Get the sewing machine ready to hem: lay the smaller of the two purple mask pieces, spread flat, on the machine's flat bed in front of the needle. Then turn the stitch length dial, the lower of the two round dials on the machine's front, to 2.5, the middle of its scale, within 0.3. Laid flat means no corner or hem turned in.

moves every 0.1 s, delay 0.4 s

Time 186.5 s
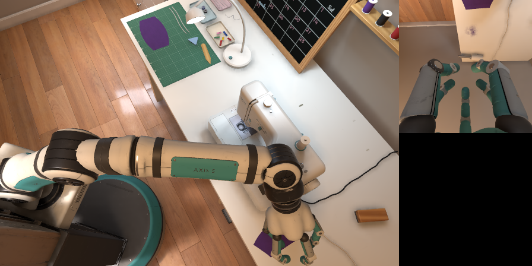C566 R556675255528578444581449470047t500468647i530490646m519526647r481525647l470490646e437628296

R499522500e500521500
R499526500e500521500
R499523500e500521500
R499519500e500521500
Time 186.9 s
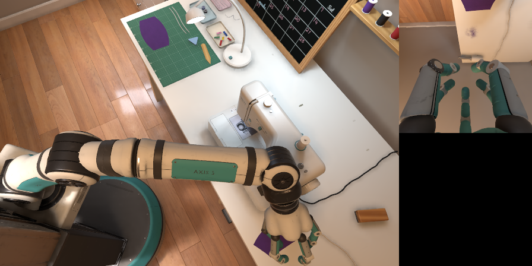C566 R556679255528578444581450470047t500468647i530490646m519526647r481525647l470490646e436631296

R499518500e500521500
R499519500e500521500
R499520500e500521500
R499520500e500521500
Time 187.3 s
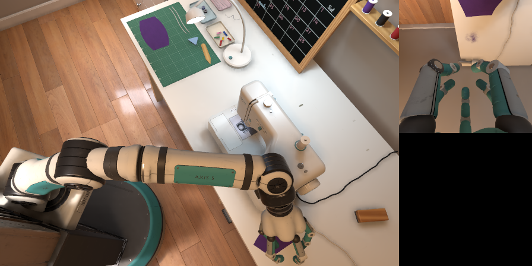C566 R556689255528578444581450470047t500468647i530490646m519526647r481525647l470490646e437640296

R499518500e500521500
R499519500e500521500
R499519500e500521500
R499519500e500521500
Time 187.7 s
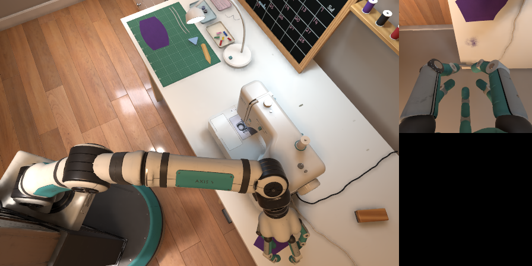C566 R556698255528578444581450470047t500468647i530490646m519526647r481525647l470490646e437649296

R499518501e500521500
R499520501e500521500
R499519500e500521500
R499520500e500521500
